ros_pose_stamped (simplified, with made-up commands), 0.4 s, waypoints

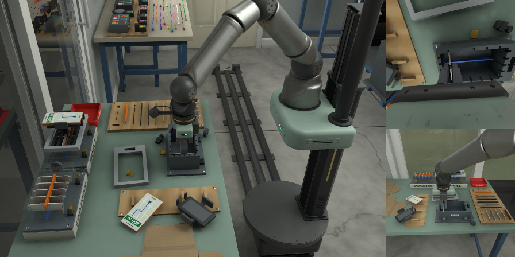R 522 339 912, 0 0 -100, -1 -100 0, 10. Base. Camera 571 1276 1674, -7 -81 -58, -100 8 1
pose: {position: {x: 0.5216, y: 0.3386, z: 0.9123}, orientation: {x: -1.000, y: 0.003, z: 0.000, w: 0.001}}
gripper: {position: 0.0096}
base: {forward: 0.0000, left: 0.0000, turn_left: 0.000}

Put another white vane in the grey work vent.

pose: {position: {x: 0.5108, y: 0.2559, z: 0.9706}, orientation: {x: -1.000, y: 0.003, z: 0.001, w: 0.001}}
gripper: {position: 0.0136}
